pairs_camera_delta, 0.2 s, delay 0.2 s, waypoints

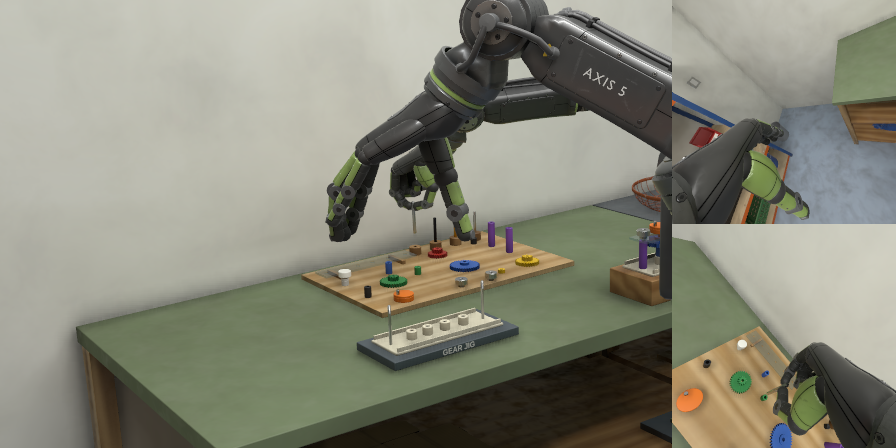R 140 -23 2044, 5 96 27, -75 -14 64, 0, tips 18 35 106, 19 52 108, 6 44 68, -10 41 61, -21 41 55. L 67 3 1082, 6 96 26, 94 3 -34, 96, tips 15 12 123, 21 -106 124, 4 -106 125, -13 -107 122, -28 -104 102. Base. Camera 1517, -6 -96 -26

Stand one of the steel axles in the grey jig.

R: position x=-10 y=+27 z=-96 rotation rx=-0.8 ry=-6.2 rz=-1.8 thumb thumb_x=+0 thumb_y=+3 thumb_z=-1 index index_x=+1 index_y=-2 index_z=-1 middle middle_x=+0 middle_y=+0 middle_z=+1 ring ring_x=+0 ring_y=-1 ring_z=+0 little little_x=+0 little_y=+0 little_z=+0 | L: position x=+0 y=+0 z=+0 rotation rx=+0.0 ry=+0.0 rz=+0.1 | base forward=+0 left=+0 turn_left=+0.0
